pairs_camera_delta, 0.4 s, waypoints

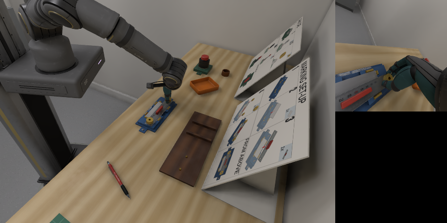R -1 -53 814, -4 75 66, -2 -67 75, 18, tips 14 23 105, 18 53 105, 3 54 105. Camera 539, 4 -74 -67

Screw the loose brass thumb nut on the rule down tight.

position x=+2 y=+0 z=+1 rotation rx=-2.3 ry=+48.6 rz=+43.6 grip=-15 thumb thumb_x=+0 thumb_y=+13 thumb_z=-3 index index_x=+0 index_y=-9 index_z=-2 middle middle_x=+0 middle_y=-5 middle_z=-2
